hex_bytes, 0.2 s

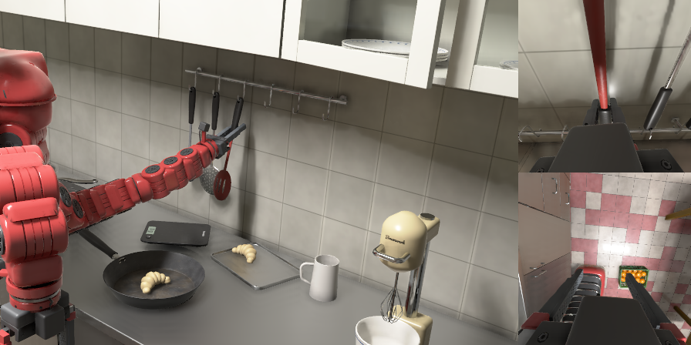R -268 573 704, 0 100 0, -58 0 -81, 80. L -30 461 1816, 56 -32 77, -80 5 60, 20. Camera 862, 2 32 95, 100 -7 0

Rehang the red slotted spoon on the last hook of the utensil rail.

8008068008008008000008007FE7DF7F884F805FF4
